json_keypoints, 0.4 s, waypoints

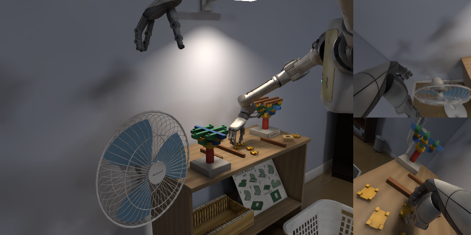R 496 -544 45, 1 1 -100, 58 81 2, 31, tips 15 27 134, 25 74 136, 7 74 135, -11 43 71. L 600 269 630, 0 0 -100, -100 0 0, 104, tips 9 10 133, 25 -112 135, 6 -113 135, -11 -113 131. Base. Camera 272 1029 629, 35 -90 -26, -94 -35 -5
{"right": {"points": [494.7, -545.4, 164.6, 481.3, -564.2, 44.1, 510.6, -522.9, 45.1], "thumb": [14.7, 27.4, 134.1], "index": [25.3, 74.0, 135.7], "middle": [7.2, 74.5, 135.4], "ring": [-10.8, 43.3, 71.3]}, "left": {"points": [599.8, 268.7, 749.5, 537.7, 268.9, 629.6, 661.4, 269.0, 629.4], "thumb": [8.8, 9.9, 133.1], "index": [24.9, -112.5, 134.8], "middle": [6.5, -112.6, 135.3], "ring": [-11.3, -113.3, 131.3]}, "base": [0.0, 0.0, 0.000]}

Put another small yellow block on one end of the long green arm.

{"right": {"points": [494.8, -545.6, 137.6, 478.4, -568.6, 17.0, 514.1, -518.5, 18.3], "thumb": [14.2, 21.8, 134.1], "index": [25.3, 79.5, 135.7], "middle": [7.2, 79.7, 135.4], "ring": [-10.9, 43.6, 70.9]}, "left": {"points": [599.9, 268.9, 749.5, 537.9, 268.8, 629.6, 661.6, 268.9, 629.4]}}
